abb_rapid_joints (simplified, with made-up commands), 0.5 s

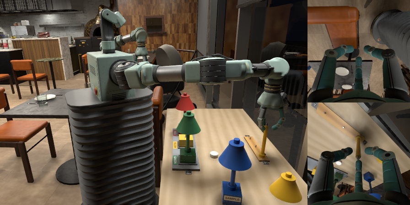R joints 105 59 -113 60 -110 103 -100, 530 -549 158, 0 0 -100, -39 -92 0, 36, tips 0 -26 146, 23 13 146, -22 13 146. L joints 128 73 -103 120 -117 132 -91, 354 378 289, 0 0 -100, -2 -100 0, 29, tips 0 23 146, 20 -11 146, -19 -11 146. Torso joints 325. Base. Camera -249 -1108 559, 40 86 -32, 90 -43 -3
T_ROB_R: MoveAbsJ [105.2,58.6,-113.3,59.7,-110.2,102.8,-100.4], v10, fine, tool0;
T_ROB_R: g_MoveTo 36.0;
T_ROB_R: Set_thumb [0.0,-26.0,146.4];
T_ROB_R: Set_index [22.7,12.8,146.3];
T_ROB_R: Set_middle [-22.5,13.1,146.2];
T_ROB_L: MoveAbsJ [127.8,73.1,-103.1,119.7,-117.1,131.7,-91.3], v10, fine, tool0;
T_ROB_L: g_MoveTo 29.1;
T_ROB_L: Set_thumb [0.0,22.9,146.2];
T_ROB_L: Set_index [19.5,-11.3,146.4];
T_ROB_L: Set_middle [-19.2,-11.1,146.0];
Set_torso [324.8];
Set_base [0.0,0.0,0.0];

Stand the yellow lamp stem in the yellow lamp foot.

T_ROB_R: MoveAbsJ [103.4,59.0,-112.7,60.1,-109.7,100.8,-99.3], v30, fine, tool0;
T_ROB_R: g_MoveTo 35.9;
T_ROB_R: Set_thumb [0.0,-25.5,146.4];
T_ROB_R: Set_index [22.4,13.2,146.3];
T_ROB_R: Set_middle [-23.4,13.6,146.4];
T_ROB_L: g_MoveTo 29.0;
T_ROB_L: Set_thumb [0.0,23.4,146.2];
T_ROB_L: Set_index [19.6,-11.3,146.4];
T_ROB_L: Set_middle [-19.2,-11.2,146.0];
